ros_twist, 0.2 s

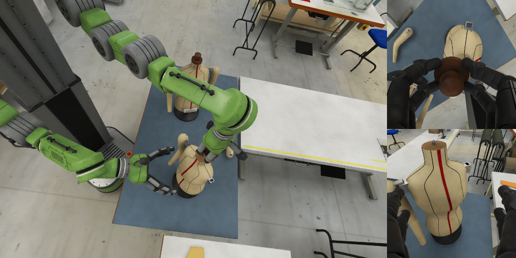R 635 19 385, 66 63 -41, 69 -72 1, 126, tips 18 -74 147, 18 74 147, -18 74 147, -18 -74 147. L 714 136 474, 2 5 -100, -20 -98 -5, 26, tips 20 20 145, 18 -21 145, -18 -22 145, -18 22 145. Base. Camera 732 -142 1049, -17 46 -87, 79 59 15

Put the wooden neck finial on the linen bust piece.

right_twist: {linear: {x: 0.017, y: -0.015, z: -0.236}, angular: {x: 0.03, y: 0.00, z: 0.64}}
right_gripper: {position: 0.126}
right_thumb: {thumb_x: 0.000, thumb_y: 0.000, thumb_z: 0.000}
right_index: {index_x: 0.000, index_y: 0.000, index_z: 0.000}
right_middle: {middle_x: 0.000, middle_y: 0.000, middle_z: 0.000}
right_ring: {ring_x: 0.000, ring_y: 0.000, ring_z: 0.000}
left_twist: {linear: {x: -0.055, y: -0.043, z: -0.047}, angular: {x: -0.06, y: 0.04, z: 0.00}}
left_gripper: {position: 0.011}
left_thumb: {thumb_x: 0.000, thumb_y: 0.000, thumb_z: 0.000}
left_index: {index_x: 0.000, index_y: 0.000, index_z: 0.000}
left_middle: {middle_x: 0.000, middle_y: 0.000, middle_z: 0.000}
left_ring: {ring_x: 0.000, ring_y: 0.000, ring_z: 0.000}
cmd_vel: {linear: {x: 0.000, y: 0.000}, angular: {z: 0.00}}
